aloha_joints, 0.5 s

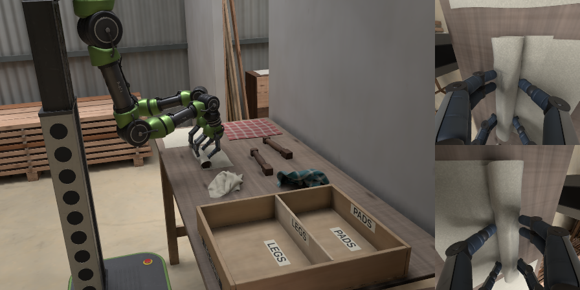R joints -21 6 97 -1 -86 -158, 443 -46 35, -41 9 -91, -91 -4 41, 37, tips 0 -27 146, 12 27 147, -12 27 147. L joints -18 4 99 0 -86 -161, 444 69 35, -40 -10 -91, 92 -4 -40, 37, tips 0 27 145, 12 -26 147, -12 -26 147. Torso joints 704. Base. Camera 113 -1650 685, 22 91 -35, 97 -25 -4
[-0.319, 0.073, 1.730, 0.004, -1.499, -2.805, 0.29, 0.000, 0.027, 0.145, 0.012, -0.026, 0.147, -0.012, -0.026, 0.147, -0.374, 0.100, 1.699, -0.011, -1.503, -2.759, 0.29, 0.000, -0.027, 0.146, 0.012, 0.027, 0.147, -0.012, 0.027, 0.147, 0.704, 0.000, 0.000, 0.000]

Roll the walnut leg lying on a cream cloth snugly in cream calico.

[-0.319, 0.070, 1.717, 0.004, -1.484, -2.804, 0.29, 0.000, 0.028, 0.146, 0.012, -0.027, 0.147, -0.012, -0.027, 0.147, -0.374, 0.097, 1.684, -0.011, -1.485, -2.758, 0.29, 0.000, -0.027, 0.146, 0.012, 0.027, 0.147, -0.012, 0.027, 0.147, 0.704, 0.000, 0.000, 0.000]
